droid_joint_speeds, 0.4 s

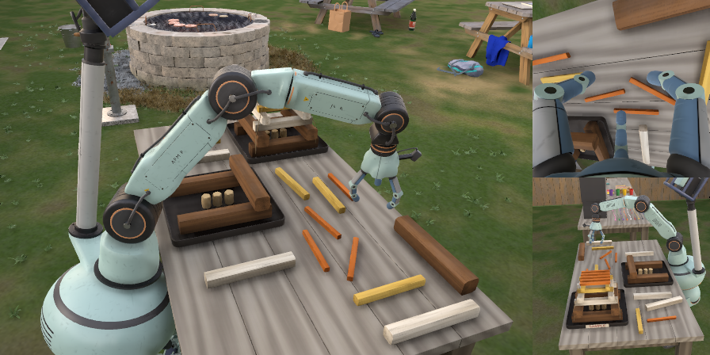R joints 33 23 70 19 73 108, 525 -257 155, 16 13 -98, -80 -56 -20, 82, tips 0 -49 147, 43 25 147, -42 24 147. Torso joints 80. Base. Camera -246 -858 763, 49 70 -52, 82 -57 2

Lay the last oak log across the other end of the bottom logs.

[0.10, 0.30, -0.38, -0.03, -0.17, 1.08, 0.42, 0.000, 0.000, 0.000, 0.000, 0.000, 0.000, 0.000, 0.000, 0.000, 0.000, 0.000, 0.000, 0.000]
